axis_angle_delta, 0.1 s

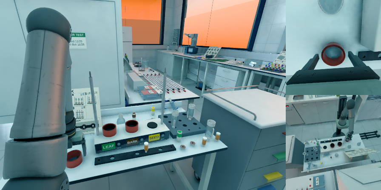R 399 31 43, 0 0 -100, 0 -100 0, 98. Base. Camera -201 -156 569, 90 -25 -36, -26 -97 1

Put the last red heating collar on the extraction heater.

position: 0.0 0.0 -1.9; rotation: -0.34 -0.91 -0.23 0.1
